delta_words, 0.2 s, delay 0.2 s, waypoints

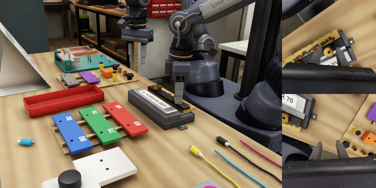R -11 268 947, 0 100 0, -86 0 51, 38. L 118 319 720, 0 100 1, -9 1 -100, 38. Base. Camera 1243, 0 40 92, 100 -1 0

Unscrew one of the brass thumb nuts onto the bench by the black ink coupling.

R right 0 tipaway 0 L away 1 cw 20 B500500500
